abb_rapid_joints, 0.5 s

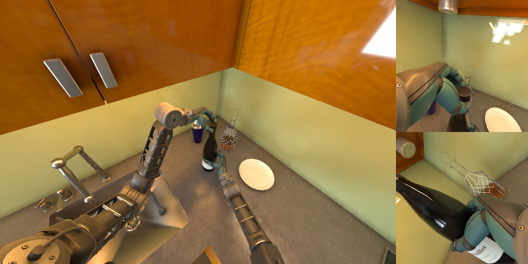R joints 53 -14 -85 28 -138 -25 -75, 618 273 123, -3 100 0, 100 3 0, 79, tips 15 4 124, 21 104 125, 4 93 126, -13 95 122. L joints 30 19 5 114 31 -86 45, 616 271 348, 36 -56 -75, -90 -41 -13, 39, tips 15 -21 124, 24 -75 125, 6 -75 126, -10 -40 66. Torso joints 489. Base. Camera 225 50 742, 57 44 -70, 61 -79 0
T_ROB_R: MoveAbsJ [53.3,-14.3,-85.1,28.2,-137.6,-25.2,-74.7], vmax, fine, tool0;
T_ROB_R: g_MoveTo 79.3;
T_ROB_R: Set_thumb [15.1,4.4,124.2];
T_ROB_R: Set_index [20.5,103.9,124.8];
T_ROB_R: Set_middle [3.8,93.5,125.7];
T_ROB_R: Set_ring [-12.7,95.3,121.7];
T_ROB_L: MoveAbsJ [30.5,19.4,4.9,114.1,30.9,-85.9,45.4], vmax, fine, tool0;
T_ROB_L: g_MoveTo 39.1;
T_ROB_L: Set_thumb [15.3,-20.7,124.0];
T_ROB_L: Set_index [23.6,-74.8,125.2];
T_ROB_L: Set_middle [6.4,-74.8,125.9];
T_ROB_L: Set_ring [-10.0,-40.3,66.2];
Set_torso [488.7];
Set_base [0.0,0.0,0.0];

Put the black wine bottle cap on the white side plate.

T_ROB_R: MoveAbsJ [53.3,-14.3,-85.0,28.3,-137.5,-24.9,-74.7], vmax, fine, tool0;
T_ROB_R: g_MoveTo 64.0;
T_ROB_R: Set_thumb [18.8,50.7,114.2];
T_ROB_R: Set_index [20.6,87.5,128.9];
T_ROB_R: Set_middle [4.0,80.1,124.2];
T_ROB_R: Set_ring [-12.1,89.5,122.6];
T_ROB_L: MoveAbsJ [30.1,18.0,2.4,116.9,21.4,-87.4,53.1], vmax, fine, tool0;
T_ROB_L: g_MoveTo 31.0;
T_ROB_L: Set_thumb [15.4,-26.3,124.0];
T_ROB_L: Set_index [23.6,-72.7,125.3];
T_ROB_L: Set_middle [6.4,-71.5,125.0];
T_ROB_L: Set_ring [-10.0,-40.3,65.7];
Set_base [-0.2,0.1,0.0];
